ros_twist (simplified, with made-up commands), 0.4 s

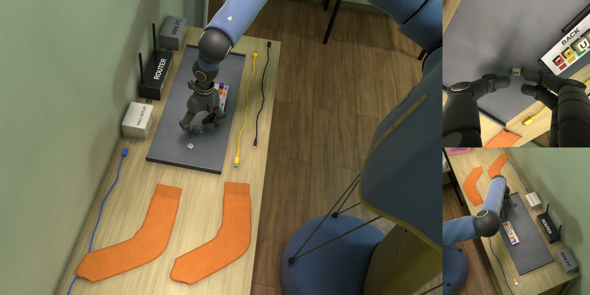R 700 99 37, 0 0 -100, -54 -84 0, 18, tips 0 -21 159, 15 19 160, -15 20 160. Camera 314 925 1098, 22 -58 -79, -89 -44 8

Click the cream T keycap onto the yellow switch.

twist: {linear: {x: 0.000, y: 0.000, z: -0.011}, angular: {x: 0.00, y: 0.00, z: 0.00}}
gripper: {position: 0.018}
thumb: {thumb_x: 0.000, thumb_y: 0.000, thumb_z: 0.000}
index: {index_x: 0.000, index_y: 0.000, index_z: 0.000}
middle: {middle_x: 0.000, middle_y: 0.000, middle_z: 0.000}
